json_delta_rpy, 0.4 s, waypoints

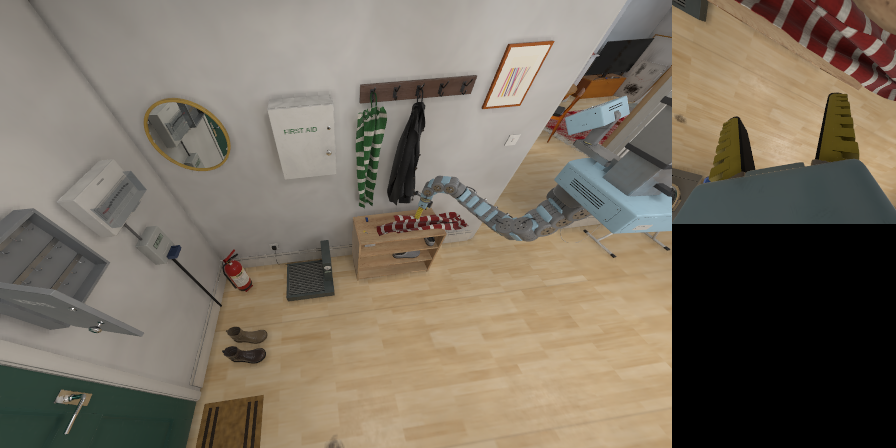R 499 440 991, 1 0 -100, 74 -67 1, 92. Base. Camera -601 1021 2142, 67 1 -74, -3 -100 -4

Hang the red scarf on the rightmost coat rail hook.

{"arm": {"position": {"x": 0.0, "y": -0.2, "z": -0.1}, "rotation": {"roll": 0.1, "pitch": 0.0, "yaw": 0.0}}, "base": {"forward": 9.0, "left": -96.1, "turn_left": -5.3}}
